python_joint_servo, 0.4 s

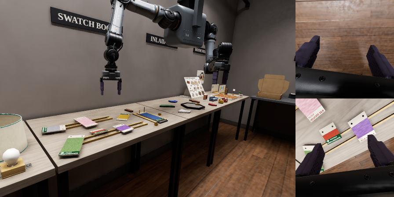R joints 27 103 -93 93 -24 9 95, 125 -673 220, 0 0 -100, 17 99 0, 86. L joints 13 -6 -43 100 11 -115 34, 390 -45 309, 0 0 -100, 0 100 0, 94. Torso joints 653. Base. Camera 991 -999 382, -81 55 -20, 55 83 6
right.servo_j([0.465, 1.802, -1.626, 1.630, -0.417, 0.156, 1.662])
right.gripper.move(0.086)
left.servo_j([0.235, -0.113, -0.759, 1.752, 0.192, -2.005, 0.587])
left.gripper.move(0.094)
torso.move(0.653)
base.move(0.000, 0.000, 0.000)

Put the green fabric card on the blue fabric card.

right.servo_j([0.467, 1.701, -1.415, 1.233, -0.680, 0.381, 1.588])
left.servo_j([0.235, -0.113, -0.759, 1.753, 0.192, -2.008, 0.587])
torso.move(0.652)
